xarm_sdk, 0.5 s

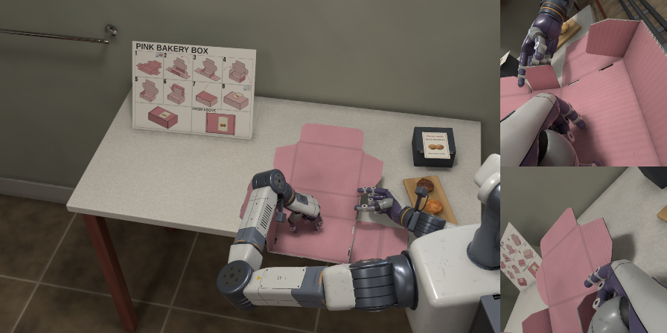R 526 122 83, 31 94 -10, 90 -33 -29, 56, tips 15 -1 124, 15 95 126, 6 44 74, -10 40 66, -21 39 59. L 494 287 18, 1 2 -100, 2 100 2, 29, tips 15 -16 124, 15 -78 125, 6 -44 74, -10 -40 66, -21 -39 60. Camera -699 514 1540, 69 -5 -72, -12 -99 -5
right.set_servo_cartesian([526.0, 122.0, 82.8, -108.3, -72.4, -0.8])
right.set_gripper_position(492)
right.move_thumb(14.8, -1.2, 124.1)
right.move_index(15.0, 94.8, 125.7)
right.move_middle(6.4, 43.8, 74.1)
right.move_ring(-9.8, 39.9, 66.4)
right.move_little(-20.8, 39.1, 59.4)
left.set_servo_cartesian([493.9, 287.1, 17.9, 178.9, 0.5, 178.8])
left.set_gripper_position(261)
left.move_thumb(15.2, -16.2, 124.0)
left.move_index(15.1, -77.7, 125.1)
left.move_middle(6.4, -43.6, 74.4)
left.move_ring(-9.7, -40.1, 66.1)
left.move_little(-21.3, -39.0, 59.7)

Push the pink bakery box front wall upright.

right.set_servo_cartesian([498.2, 139.3, 83.0, -108.8, -72.2, -0.4])
right.set_gripper_position(487)
right.move_index(15.1, 94.1, 125.6)
right.move_middle(6.6, 43.9, 74.5)
right.move_ring(-9.8, 39.9, 66.6)
right.move_little(-21.4, 39.3, 58.6)
left.set_servo_cartesian([493.4, 287.8, 6.2, 177.4, 0.0, 178.7])
left.set_gripper_position(310)
left.move_thumb(15.4, -16.2, 124.0)
left.move_index(14.5, -87.8, 125.9)
left.move_middle(6.4, -43.6, 74.0)
left.move_ring(-10.3, -40.2, 65.9)
left.move_little(-20.5, -39.0, 59.6)
